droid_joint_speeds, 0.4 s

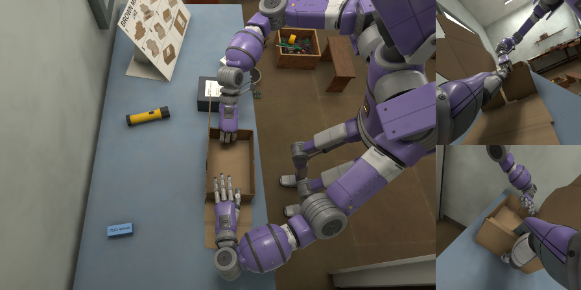R joints 99 32 -94 91 100 -41 -39, 484 20 28, 1 8 -100, 6 99 8, 3, tips 17 36 123, 26 53 126, 4 54 125, -13 59 120. L joints 67 32 -11 37 97 -105 -96, 494 271 5, -12 -53 -84, -15 84 -52, 28, tips 50 -105 74, 27 -143 97, 4 -153 102, -18 -143 99. Torso joints 427. Base. Camera 576 529 948, -4 -46 -89, -100 3 4

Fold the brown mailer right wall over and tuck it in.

[0.00, 0.00, 0.00, 0.00, 0.00, -0.01, -0.01, 1.00, 0.005, 0.014, -0.008, -0.001, -0.011, -0.008, 0.001, -0.005, -0.002, 0.001, -0.004, 0.000, 0.01, 0.00, 0.00, -0.01, 0.00, 0.00, -0.01, 0.70, 0.000, 0.000, 0.000, 0.000, 0.000, 0.000, 0.000, 0.000, 0.000, 0.000, 0.000, 0.000, 0.000, 0.000, 0.000, 0.000]
